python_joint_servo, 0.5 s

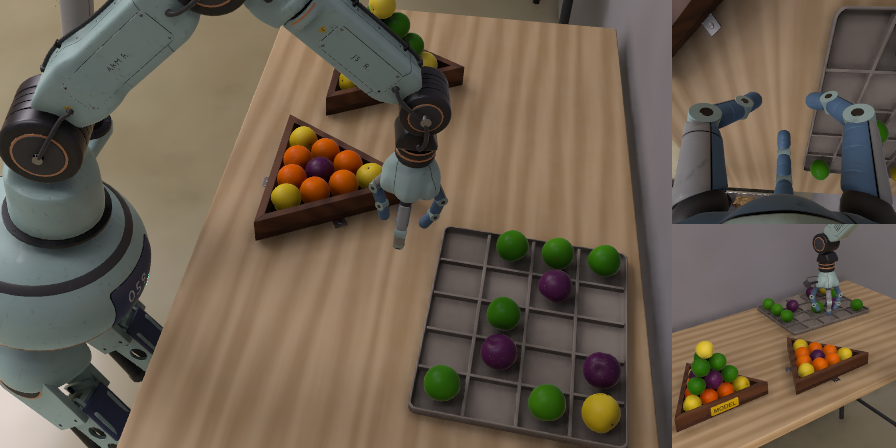R joints -13 30 96 0 49 41, 477 126 110, -7 2 -100, 88 -47 -7, 57, tips 0 -37 147, 31 19 147, -31 18 147. Torso joints 263. Base. Camera 614 -895 1113, -17 69 -70, 97 24 0
arm.servo_j([-0.232, 0.530, 1.671, 0.004, 0.859, 0.714])
arm.gripper.move(0.057)
arm.move_thumb(0.000, -0.037, 0.147)
arm.move_index(0.031, 0.019, 0.147)
arm.move_middle(-0.031, 0.018, 0.147)
torso.move(0.263)
base.move(0.000, 0.000, 0.000)

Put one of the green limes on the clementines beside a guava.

arm.servo_j([-0.025, 0.577, 1.568, 0.015, 0.873, 0.879])
arm.move_thumb(0.000, -0.036, 0.147)
